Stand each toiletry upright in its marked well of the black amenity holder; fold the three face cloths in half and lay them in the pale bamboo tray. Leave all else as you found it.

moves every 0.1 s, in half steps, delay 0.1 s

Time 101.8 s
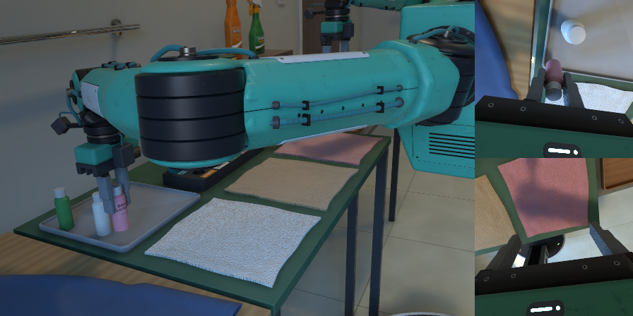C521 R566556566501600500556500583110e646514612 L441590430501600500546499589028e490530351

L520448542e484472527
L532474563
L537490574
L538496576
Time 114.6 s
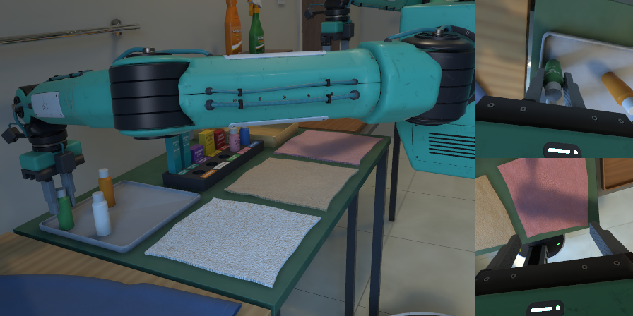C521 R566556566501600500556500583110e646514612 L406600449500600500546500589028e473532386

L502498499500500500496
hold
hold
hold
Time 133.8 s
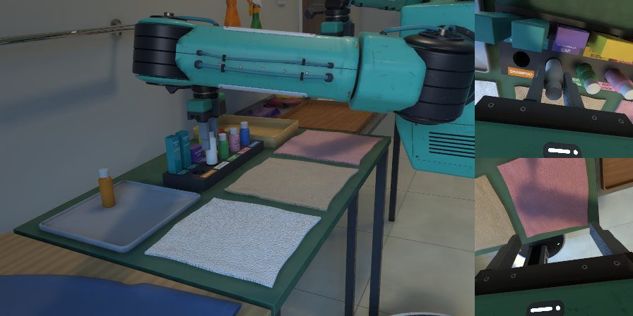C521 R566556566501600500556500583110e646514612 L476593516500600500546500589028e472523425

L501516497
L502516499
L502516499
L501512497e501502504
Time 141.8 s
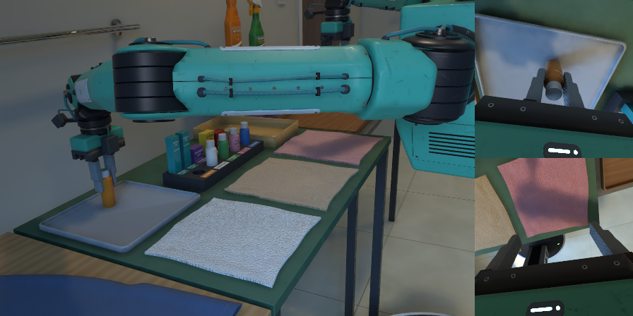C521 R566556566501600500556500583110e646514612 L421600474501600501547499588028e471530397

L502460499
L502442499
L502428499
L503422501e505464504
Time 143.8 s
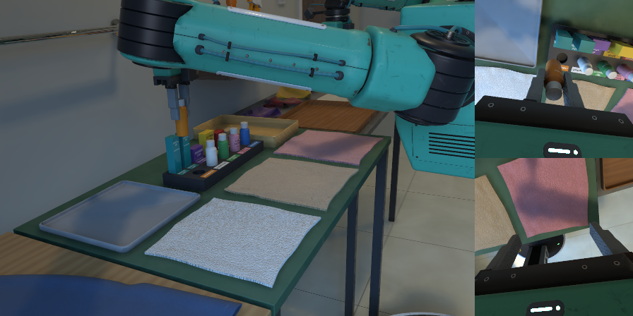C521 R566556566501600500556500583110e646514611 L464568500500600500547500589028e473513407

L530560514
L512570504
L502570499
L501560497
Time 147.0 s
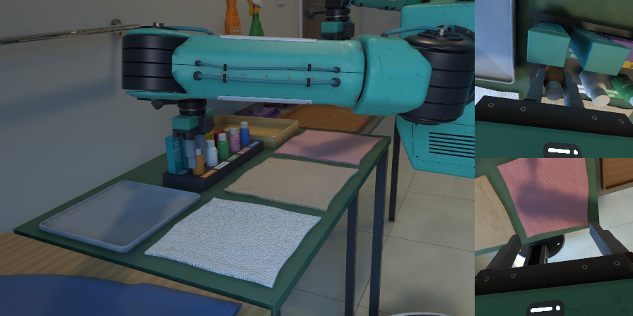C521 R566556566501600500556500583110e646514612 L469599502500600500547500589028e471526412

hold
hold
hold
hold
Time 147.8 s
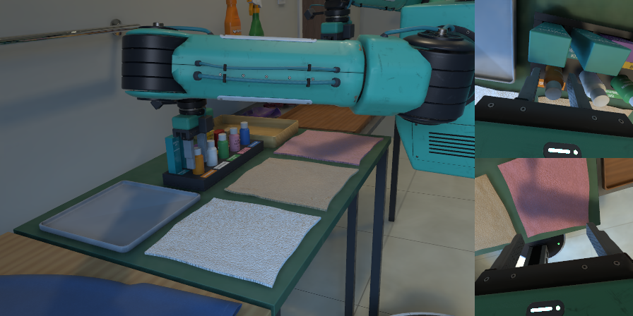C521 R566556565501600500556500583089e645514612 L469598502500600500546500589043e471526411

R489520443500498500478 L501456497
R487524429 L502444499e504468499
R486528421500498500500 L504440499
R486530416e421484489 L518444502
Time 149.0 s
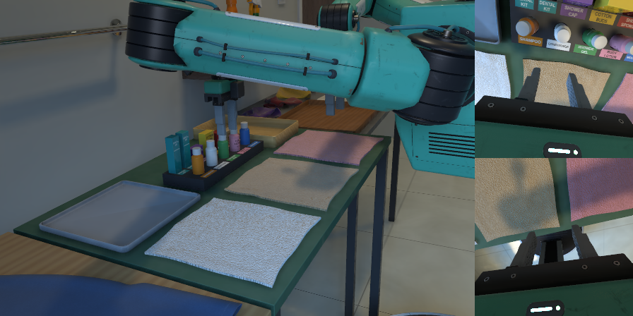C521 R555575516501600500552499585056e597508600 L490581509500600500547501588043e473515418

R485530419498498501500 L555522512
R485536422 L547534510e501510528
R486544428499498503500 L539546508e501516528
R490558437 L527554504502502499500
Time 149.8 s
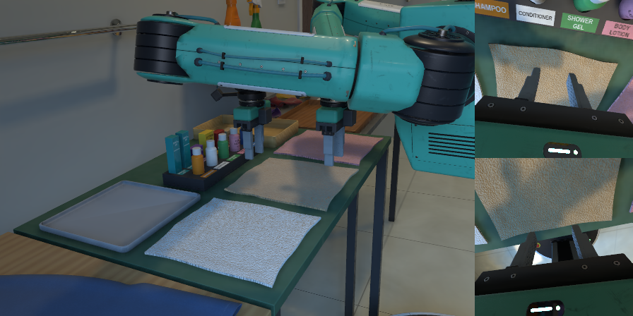C521 R550598488501600501550499586056e564516576 L504599512500600500549500587043e473522428

R502528499 L507518500
hold
hold
R502498499 L502498499
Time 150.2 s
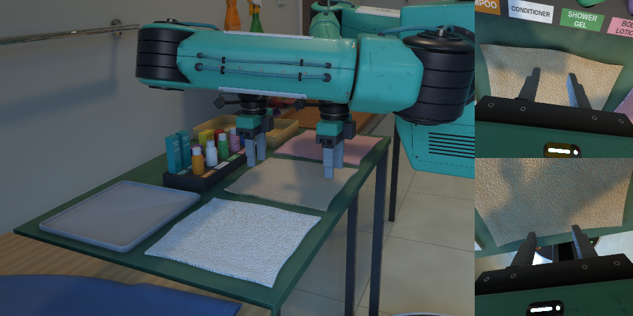C521 R550603488500600500550500587056e563521575 L505603512500600500549500587043e473525429

hold
hold
R503500501
hold
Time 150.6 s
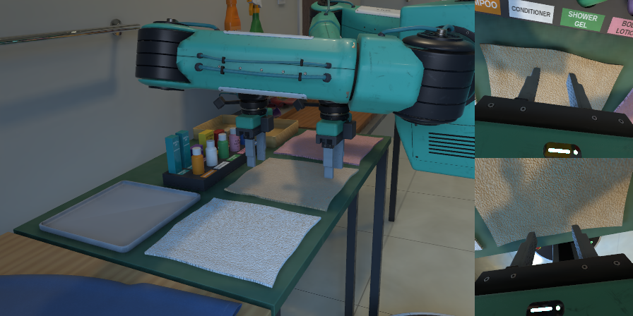C521 R550603488500600500550500587056e563521575 L505603512500600500549500587043e473525429

L503498501
hold
hold
hold
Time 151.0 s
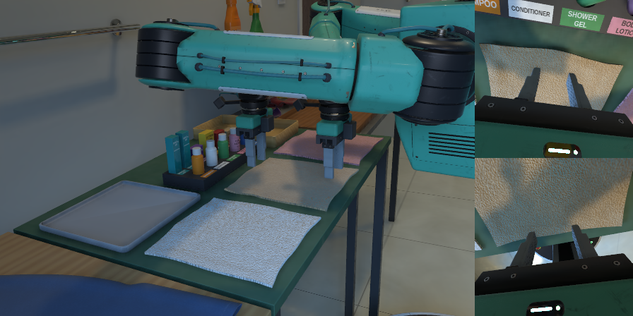C521 R550603488500600500550500587056e563521576 L505603512500600500549500587043e473525429

R500504500500498500500 L501504502498500501513
R498512501 L501512502
R497518502 L501518502
R495520503 L500520500
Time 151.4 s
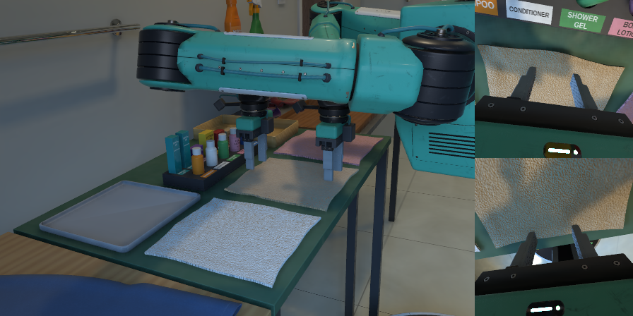C521 R549605488500600500549500587056e562522576 L505605512500600499549501587056e473526430

R495520503501500502500 L500520500
R498518501 L500516500
R500516500 L503514501
R500512500 L503510501
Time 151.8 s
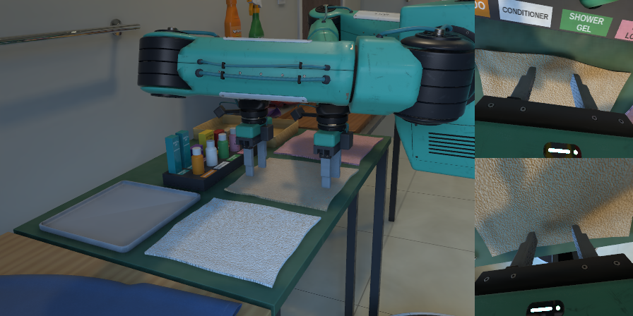C521 R548610489500600500549500587056e562525575 L505609513500600499549501587056e473528430

R503508501 L502508499
R503504501 L500504500
L500502500
R503502501 L500504500
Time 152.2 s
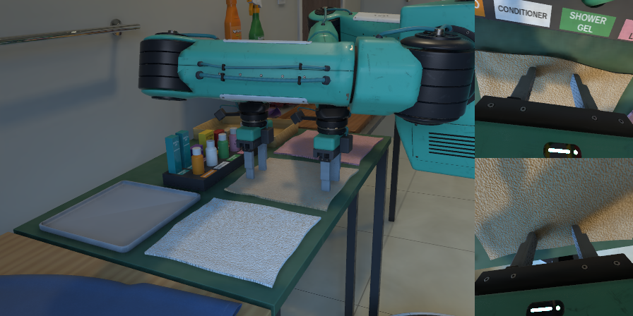C521 R548611489500600500549500587056e562527575 L505611513500600499549501587056e473530431

hold
hold
R503502501500500500497 L500502500500500500497
hold
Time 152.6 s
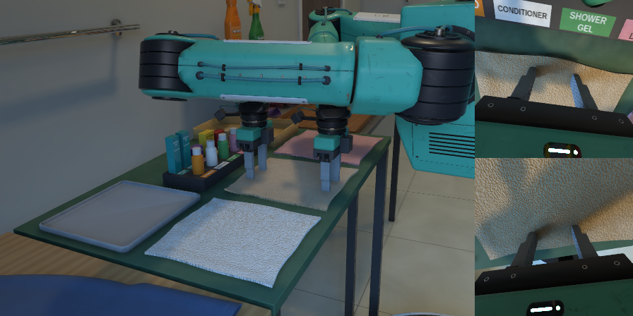C521 R548611489500600500549500587056e562527575 L505611513500600499549501587056e473530431

R502500499500500500497 L502504499500500500497
hold
R502502499500500500497 L502502499501500502497
Le502496506
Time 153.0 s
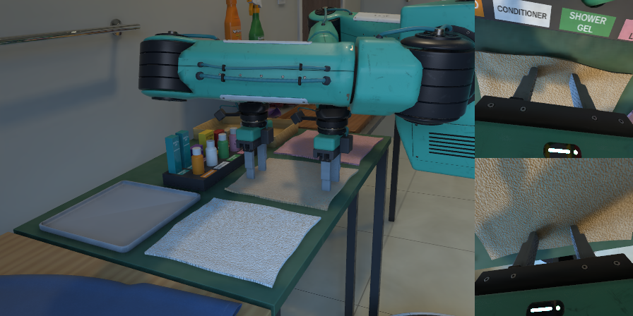C521 R548611489500600500549500587049e562527575 L505611513500600500549500587050e472530431

R502500499500500500497 L500502500500500500497
hold
R503502501500500500497 L501502497500500500497
hold
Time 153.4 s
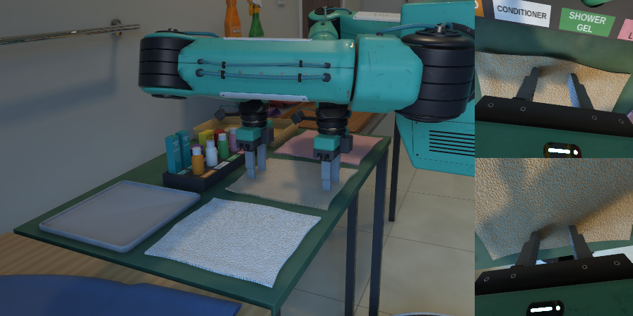C521 R548611489500600500549500587045e561526575 L505611513500600500549500587045e473529431

R502500499500500500497 L500502500500500500497
hold
R502502499500500500497 L502502499498500501497
hold
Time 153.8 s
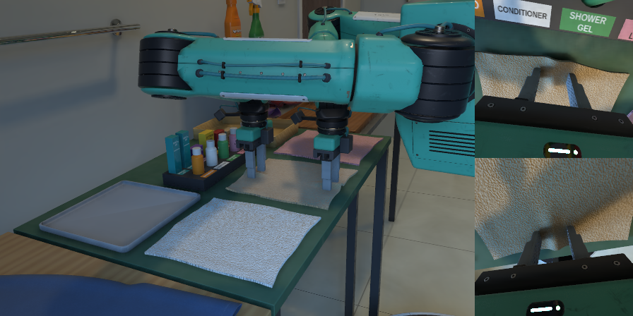C521 R548611489500600500549500587040e561526575 L505611513500600500549500587041e472529431

R503500501500500500497 L500502500500500500497
hold
R502502499500500500497 L502502499500500500497
hold
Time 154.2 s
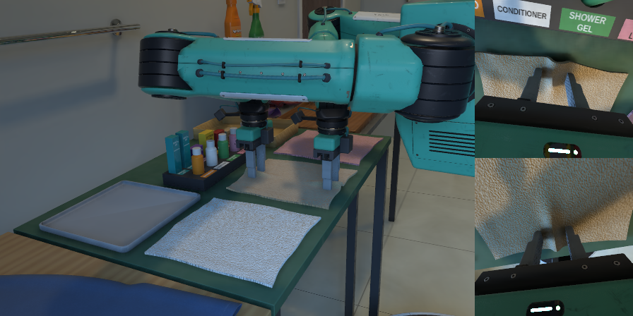C521 R548611489500600500549500587035e561526575 L505611513500600500549500587036e473529431

R502500499500500500497 L500502500500500500497
hold
R503502501500500500497 L502502499500500500497
hold
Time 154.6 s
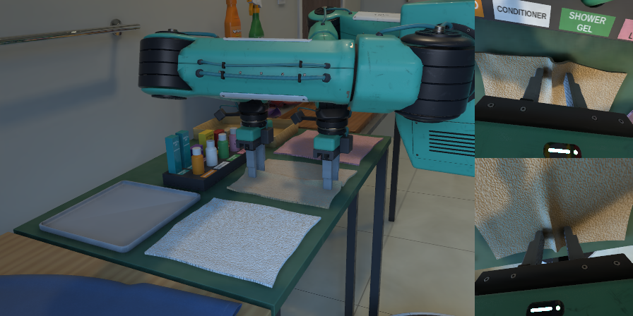C521 R548611489500600501549500587030e561526575 L505611513500600500549500587032e473529431

R503500501500500500497 L500502500501500502497
hold
R502502499500500500497 L502502499500498500497
hold
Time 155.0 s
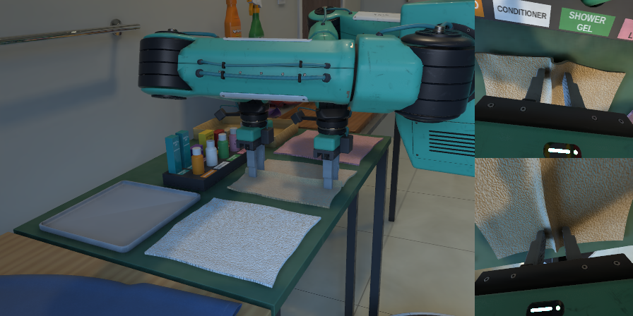C521 R548611489500600501549500587025e561526575 L505611513500600500549500587028e472529431

R502500499500500500497 L500504500498500501497
hold
R503502501500500500497 L500502500500500500497
hold
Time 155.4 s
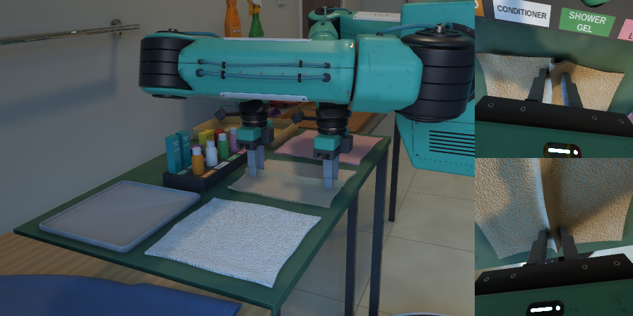C521 R548611489500600501549500587021e561526575 L505611513500600499549501587023e473529431

R502500499500500500497 L501502497500500500497
hold
R502502499500500500497 L500502500500500500497
hold
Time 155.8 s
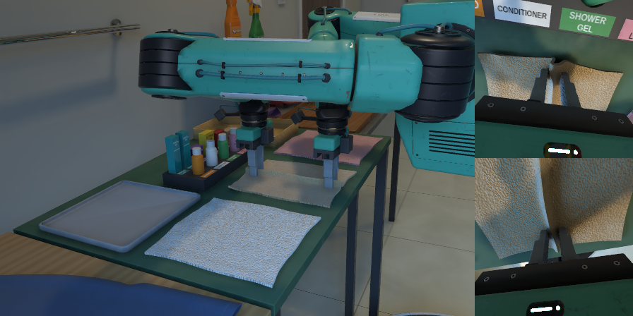C521 R548611489500600501549500587016e561526575 L505611513500600500549500587019e473529431

R503500501500500500497 L502504499501500502497
hold
R502502499500500500497 L502502499500500500497
hold
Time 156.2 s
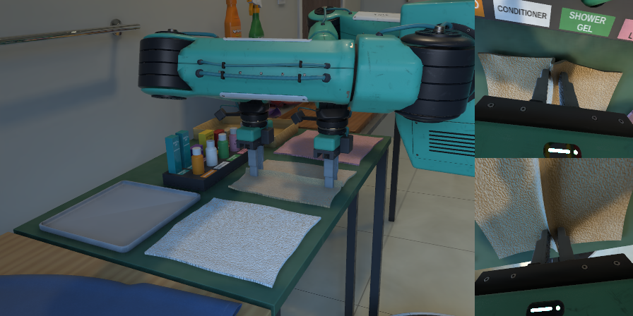C521 R548611489500600501549499587011e561526575 L505611513499600500549500587015e472529431

R500500500498498501497 L502504499500500500497
hold
R503502501500500500497 L502502499498500501497
hold
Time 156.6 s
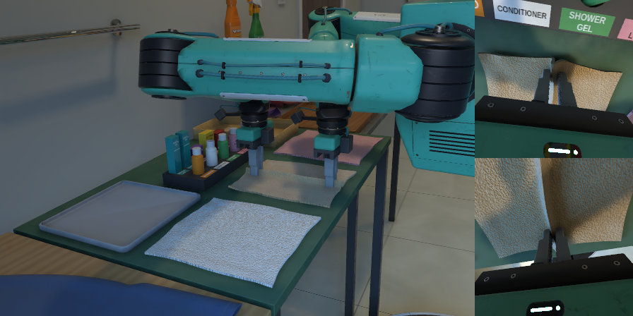C521 R548611489499600500549500587005e562526575 L505611513499600500549500587012e472529431

L499504498500500500497
hold
hold
R502502499500500500507 L501504497500500500497
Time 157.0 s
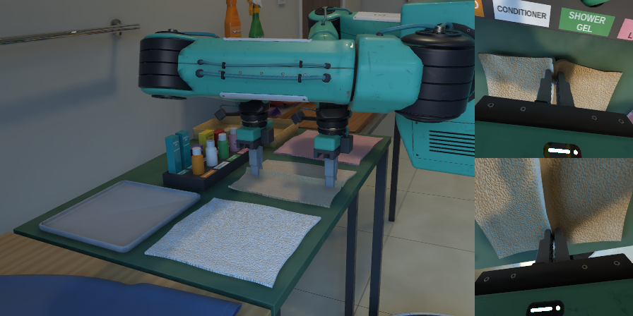C521 R548611489500600500549500587005e561526575 L505611513500600500549500587008e472529431

hold
hold
hold
hold
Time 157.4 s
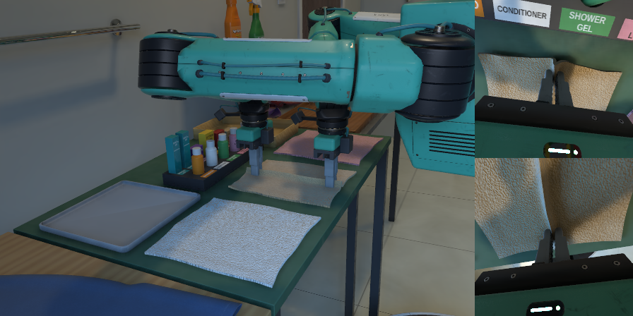C521 R548611489500600500549500587005e561526575 L505611513500600501549500587006e472529430

R503496501500500500504 L502498499
R503492501 L502494499
R502482499 L502484499
R502470499 L500472500498498501500
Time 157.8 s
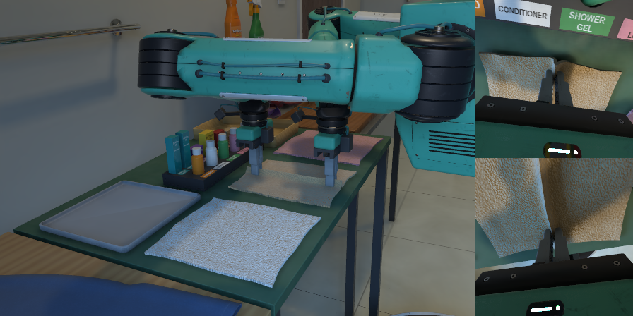C521 R548610489500600500549500587005e562526575 L505610513500600500549500587005e472529430

R502460499 L500460500498498501504
R502454499 L503452501
R503452501 L502450499e503470493
R503450501e513470506 L502450499
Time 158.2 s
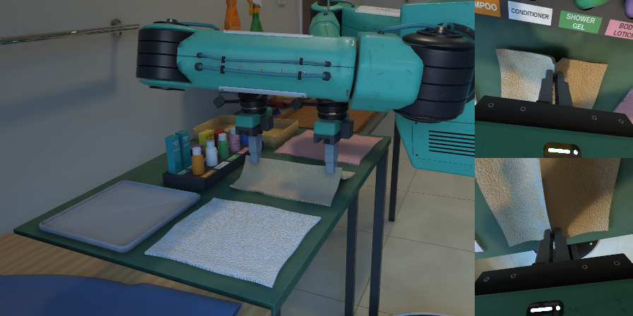C521 R548601489499600500549500587005e563521576 L505601513499600500549500587005e473525430

R502450499e511466502 L503448501
R502448499 L501448502
R503450501 L502450499
R502450499499502498500 L502450499
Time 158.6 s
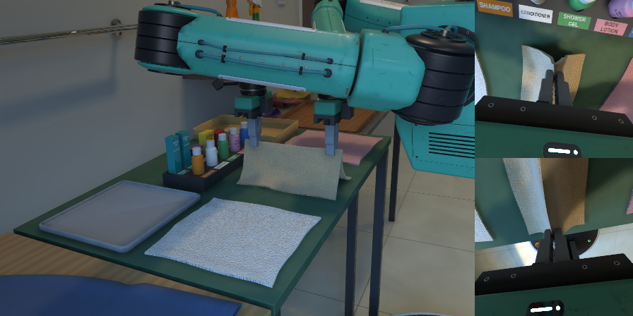C521 R548590489499600500549500587005e565514577 L505590513499600500549501587005e473518428

R502450499 L500448500
R502452499 L500450500
R502452499 L503450501
R503452501 L503454501
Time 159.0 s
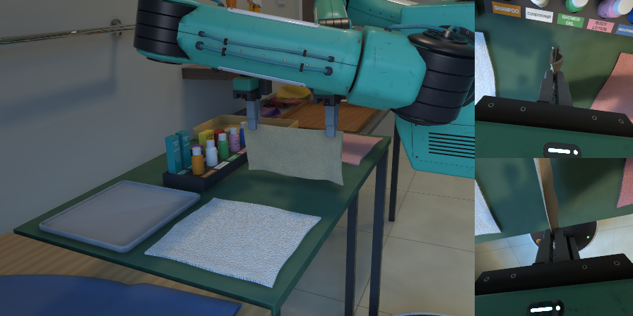C521 R548580489500600500550500587005e568508577 L505579513500600500549500587005e474514427

R503460501 L500458500e507480503
R502468499 L502468499e506480501
R502478499 L502478499
R502486499 L500486500
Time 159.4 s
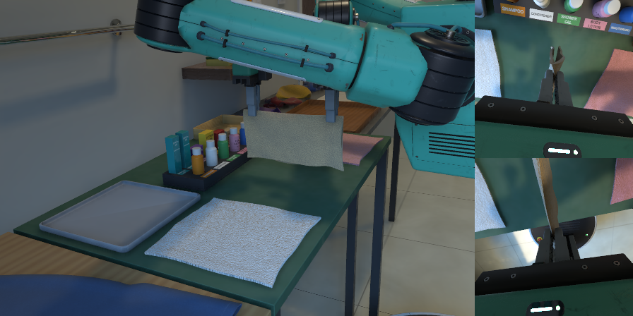C521 R548571489500600500550500587005e570504578 L505571513500600500549500587005e475509426

L501494502
L503496501
hold
hold
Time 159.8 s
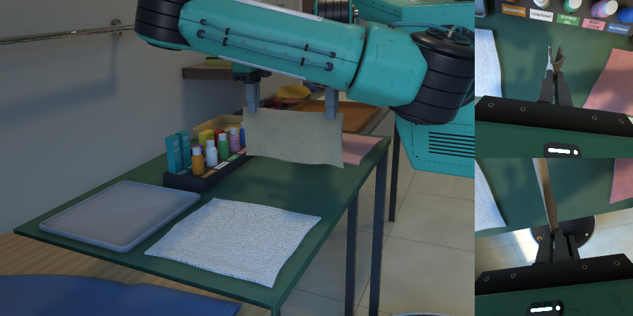C521 R548570489500600500550500587005e570503578 L505570513500600500549500587005e476508426

hold
hold
R504498499
hold
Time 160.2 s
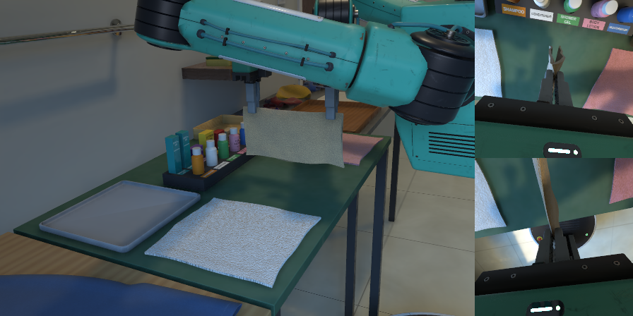C521 R548570489500600500550500587005e570503578 L505570513500600500549500587005e476508426

hold
hold
hold
hold
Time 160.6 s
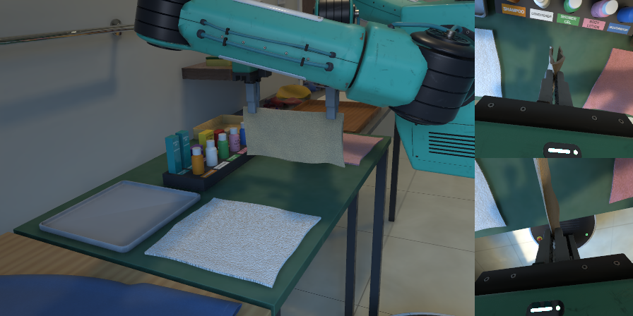C521 R548570489500600500550500587005e570503578 L505570513500600500549500587005e475508426

hold
hold
hold
B500499499
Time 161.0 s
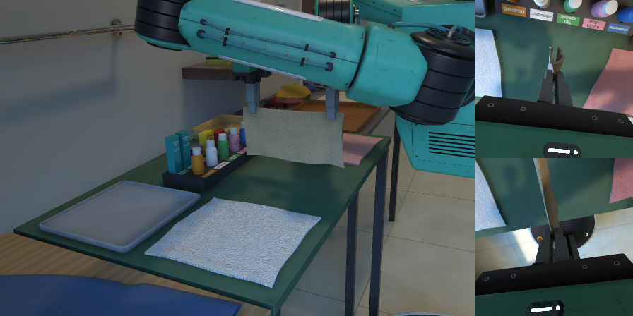C521 R548570489500600500550500587005e570503578 L505570513500600500549500587005e475508426

B502492490
B504479474
B505464458
B506453446
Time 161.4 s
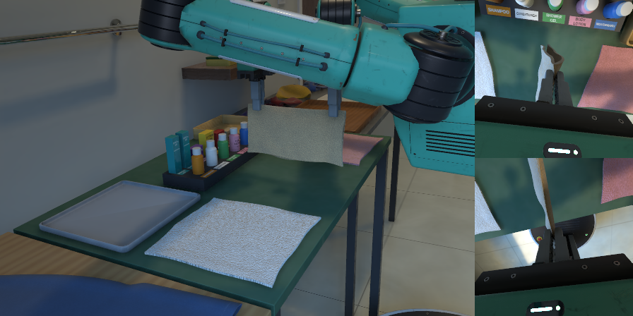C521 R552570497501600500554499584005e577503583 L510570524500600500553499585005e476508435

B507447438
L503498498498500501500 B507446436
L498498494 B507450441
B506459452
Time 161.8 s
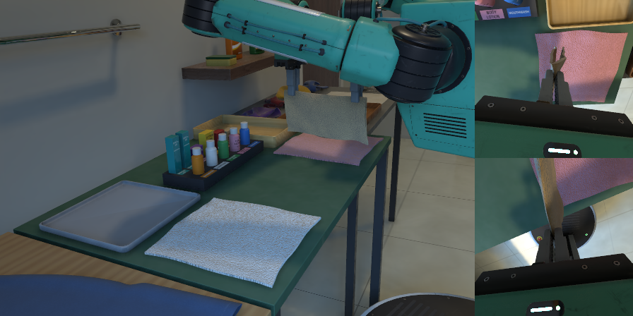C521 R574570530500600499569500573005e612503609 L538570564499600499568501574005e486508481

B504472466
B502487483
hold
hold
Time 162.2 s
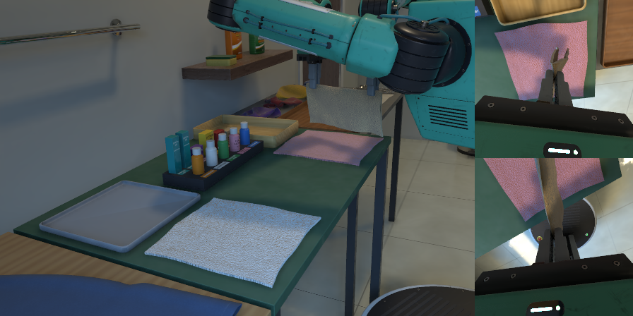C521 R586570543500600499575501567005e634503620 L552570580499600499574502568005e496508507

hold
hold
hold
hold
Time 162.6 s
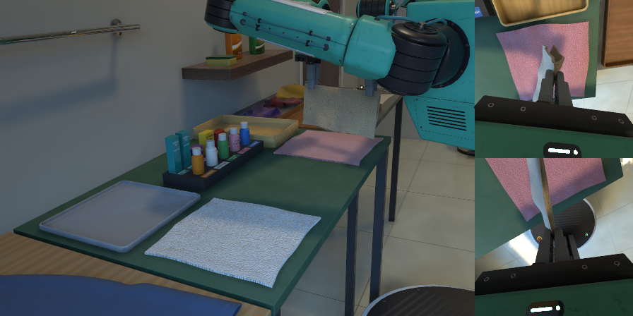C521 R585570543500600500575500567005e634503620 L551570579499600499574501568005e496508507

hold
hold
hold
hold
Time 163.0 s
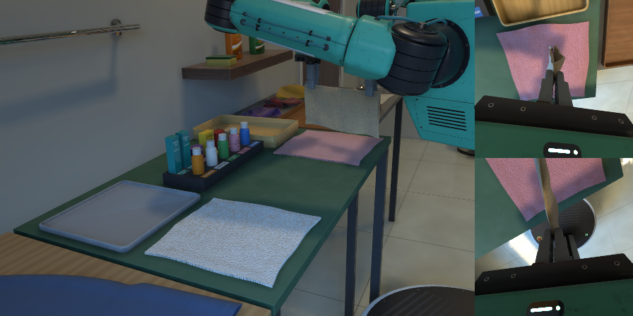C521 R585570542500600500574500567005e634503620 L551570579499600499574501568005e496508506

hold
hold
hold
hold
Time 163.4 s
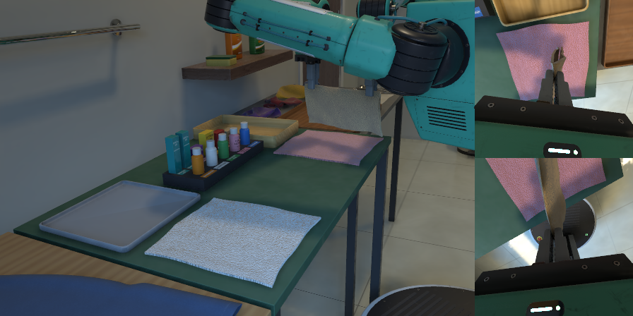C521 R585570542500600500574500567005e634503620 L551570579499600499574501568005e496508506

hold
hold
hold
hold
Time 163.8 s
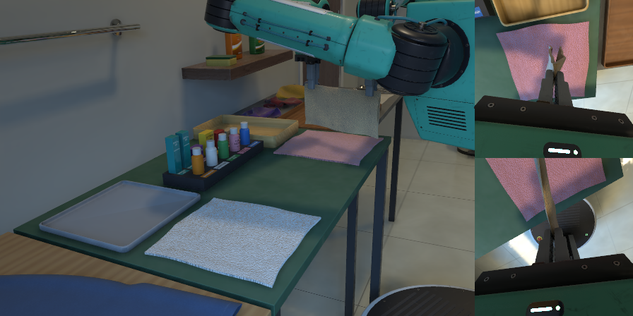C521 R585570542500600500574500567005e634503620 L551570579499600499574501568005e496508506

hold
hold
hold
hold
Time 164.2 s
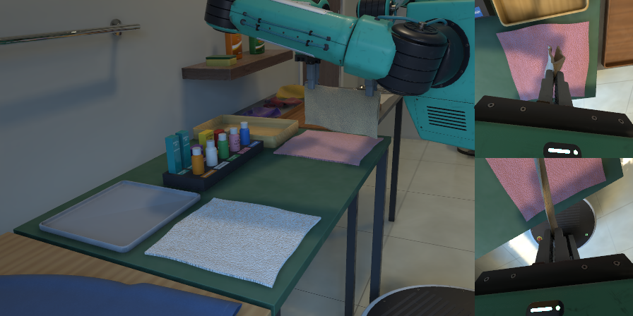C521 R585570542500600500574500567005e634503620 L551570579499600499574501568005e496508506

hold
hold
hold
hold
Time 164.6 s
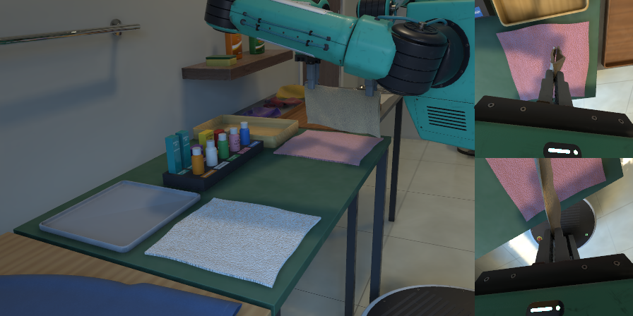C521 R585570542500600500574500567005e634503620 L551570579499600499574501568005e496508506

hold
hold
hold
hold
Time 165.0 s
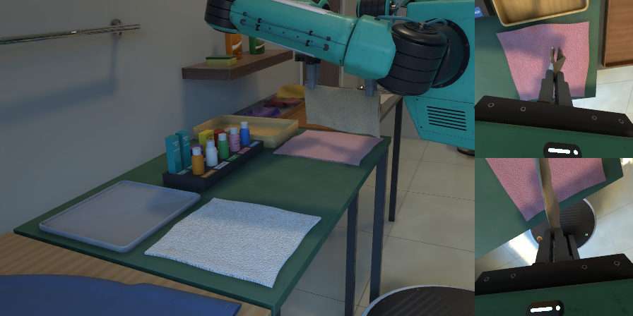C521 R585570542500600500574500567005e634503620 L551570579499600499574501568005e496508506

hold
hold
hold
hold
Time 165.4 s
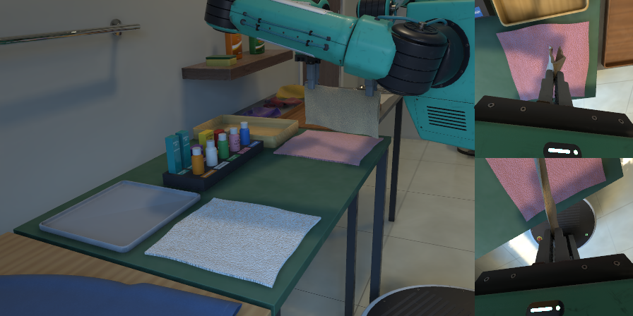C521 R585570542500600500574500567005e634503620 L551570579499600499574501568005e496508506

hold
hold
hold
hold
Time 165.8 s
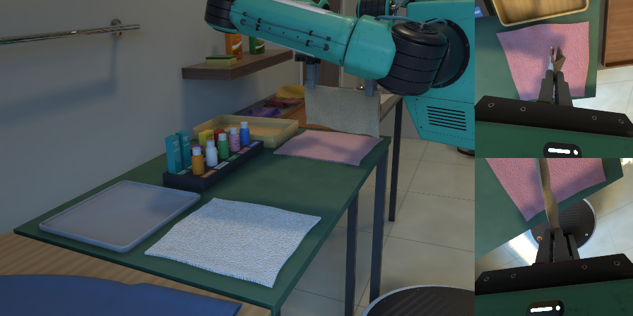C521 R585570542500600500574500567005e634503620 L551570579499600499574501568005e496508506

hold
hold
hold
hold
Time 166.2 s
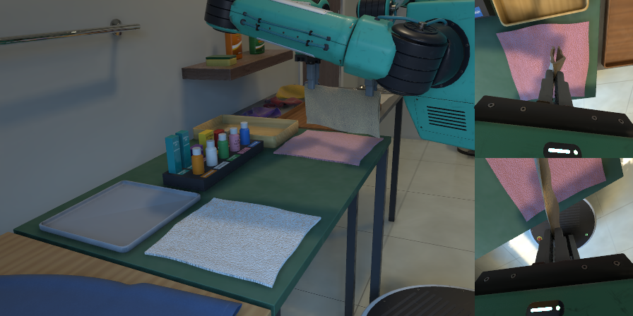C521 R585570542500600500574500567005e634503620 L551570579499600499574501568005e496508506

hold
hold
hold
hold
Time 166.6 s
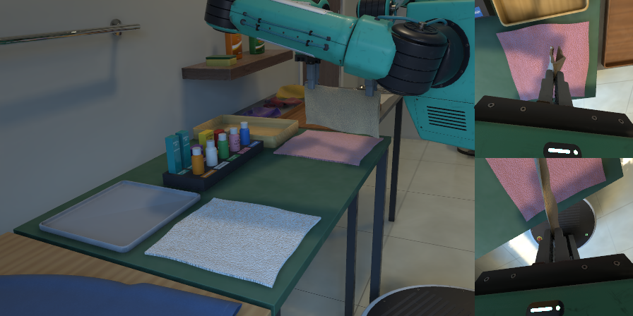C521 R585570542500600500574500567005e634503620 L551570579499600499574501568005e496508506

hold
R498498501 L497498499
R493496504501498502500 L491496501501498502500
R484494508501496502500 L480494506
